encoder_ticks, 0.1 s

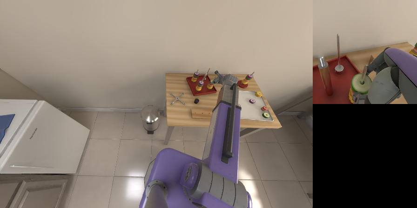R joints 5 84 126 12 -41 22, 795 -9 107, 19 40 -90, 91 -42 0, 19, tips 15 19 121, 15 72 122, 7 33 76, -8 29 68, -17 31 61. Torso joints 706. Base. Camera 20 196 810, 49 19 -85, 36 -93 0
2108,3002,126,2182,1587,2304,19,15,19,121,15,72,122,7,33,76,-8,29,68,-17,31,61,706,0,0,2048

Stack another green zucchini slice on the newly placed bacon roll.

2108,2998,127,2181,1590,2303,4,15,24,121,15,68,122,7,33,76,-8,29,67,-17,31,62,706,0,0,2048
